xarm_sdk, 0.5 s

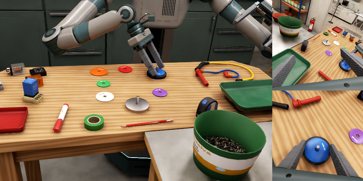R 489 -22 29, 26 54 -80, 90 -44 0, 69. L 554 300 227, 55 -74 -39, -60 -67 43, 128. Camera 1564 -153 555, -86 4 -51, 1 100 6
right.set_servo_cartesian([488.6, -21.9, 29.4, 180.0, -37.2, 64.0])
right.set_gripper_position(457)
left.set_servo_cartesian([553.6, 300.2, 227.2, 132.4, -54.4, 0.0])
left.set_gripper_position(850)

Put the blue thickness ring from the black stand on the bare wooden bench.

right.set_servo_cartesian([488.3, -22.1, 47.8, 180.0, -37.2, 64.0])
right.set_gripper_position(392)
left.set_servo_cartesian([553.6, 300.1, 227.2, 132.5, -54.4, -0.1])
